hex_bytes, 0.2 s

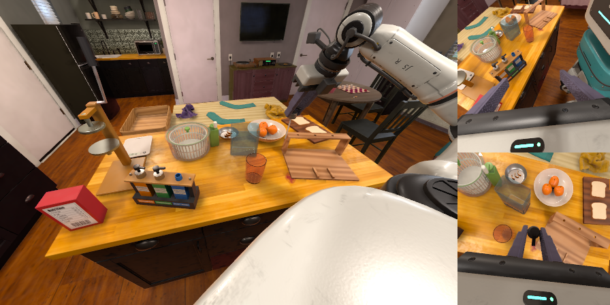R 227 236 505, -13 90 42, 95 0 30, 30. L -301 192 43, 54 66 52, 68 3 -74, 128. Base. Head -42 40. Camera 532, 0 64 77, 100 0 0

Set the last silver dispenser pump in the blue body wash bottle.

7E95967DA89F8106ACCF5800800800800800800000800800800800800
